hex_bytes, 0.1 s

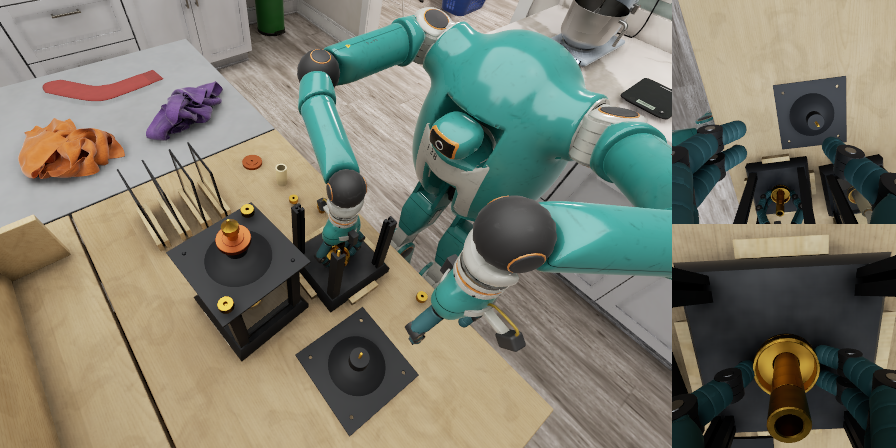R 53 723 445, 0 100 1, 79 0 62, 48, tips 0 -32 145, 12 33 147, -12 33 146. L 187 503 196, 0 100 0, -89 0 -45, 64, tips 0 42 146, 12 -40 147, -12 -40 147. Base. Camera 770, 5 80 59, 100 -7 0

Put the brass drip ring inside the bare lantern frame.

800800800800800800BA480077582280087781A80085880E8008008008008008007CF800800800800800800800800800800800800
